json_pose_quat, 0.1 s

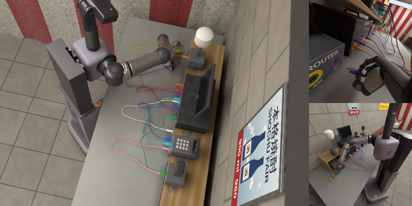R 500 -158 34, 34 -37 -86, -74 -67 0, 2, tips 14 28 90, 17 47 92, 5 38 52, -8 36 47. Base. Camera -329 -879 1816, 30 30 -91, 81 -59 7
{"arm": {"position": [0.500, -0.158, 0.034], "rotation": [0.104, 0.883, -0.391, 0.239], "gripper": 0.002, "thumb": [0.014, 0.028, 0.090], "index": [0.017, 0.047, 0.092], "middle": [0.005, 0.038, 0.052], "ring": [-0.008, 0.036, 0.047]}, "base": [0.000, 0.000, 0.000]}

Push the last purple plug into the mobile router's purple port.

{"arm": {"position": [0.501, -0.161, 0.032], "rotation": [0.104, 0.883, -0.390, 0.240], "gripper": 0.000, "thumb": [0.016, 0.039, 0.085], "index": [0.017, 0.036, 0.086], "middle": [0.005, 0.039, 0.052]}}
